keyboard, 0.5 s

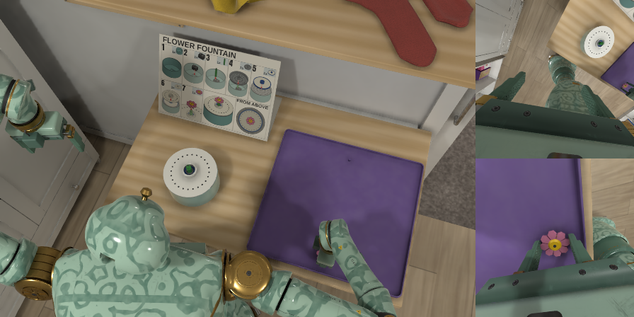R 190 1376 357, 0 100 0, -33 0 -95, 53. L -483 912 504, 1 100 0, 100 -1 -1, 110. Base. Camera 2279, -5 89 45, 100 6 0

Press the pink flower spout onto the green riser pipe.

R> a7 r20 w10 x10
